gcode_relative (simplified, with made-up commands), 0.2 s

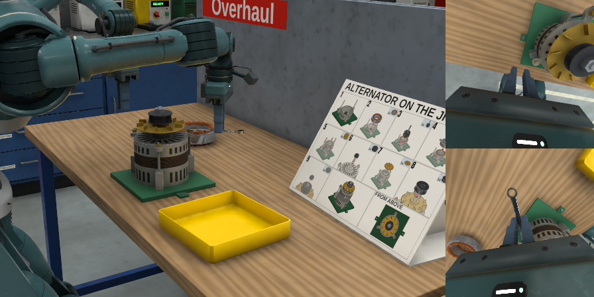R 533 -16 137, 0 0 -100, -63 -78 0, 9. L 331 129 183, -1 1 -100, 8 -100 -1, 14. Base. Camera -105 -1289 547, 43 85 -31, 89 -45 1

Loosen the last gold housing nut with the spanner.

T1 G91 G1 X7.4 Y-3.2 Z1.7 A0.1 B-0.1 C-0.4 S0.0
T2 G91 G1 X0.1 Y-26.1 Z-2.1
